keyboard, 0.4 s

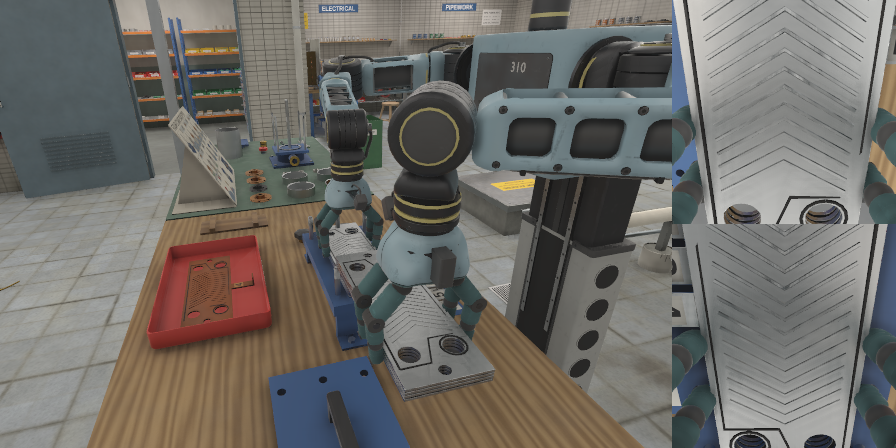R 15 349 684, 0 100 -1, -97 0 -26, 83, tips 19 -49 131, 19 50 132, -19 50 132, -19 -49 132. L 76 282 338, -1 100 6, 97 0 24, 83, tips 18 49 131, 19 -50 132, -19 -50 132, -19 49 132. Base. Camera 1291, -1 41 91, 100 3 0

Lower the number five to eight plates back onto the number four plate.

R> x13 thumb 0 -29 2 index 0 44 5 middle 0 45 6 ring 0 -43 5 L> x15
